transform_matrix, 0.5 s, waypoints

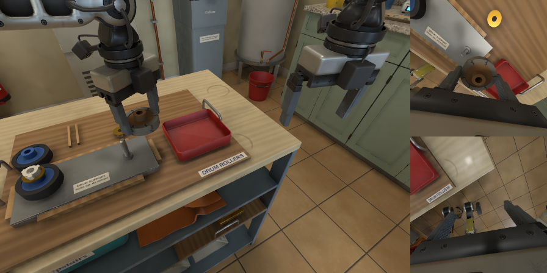R 375 -276 163, 0 0 -100, 0 -100 0, 110. L 475 54 127, -1 0 -100, 74 -68 0, 73. Base. Camera 121 -16 386, 72 -14 -68, -19 -98 0
right matrix: 1.000 0.000 0.000 0.375 0.000 -1.000 -0.001 -0.276 0.000 0.001 -1.000 0.163; gripper: 0.110
left matrix: 0.677 0.736 -0.008 0.475 0.736 -0.677 -0.002 0.054 -0.007 -0.005 -1.000 0.127; gripper: 0.073
base: 0.000 0.000 0.000

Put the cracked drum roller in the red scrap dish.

left matrix: 0.677 0.736 -0.004 0.510 0.736 -0.677 -0.005 -0.061 -0.007 0.001 -1.000 0.090; gripper: 0.063
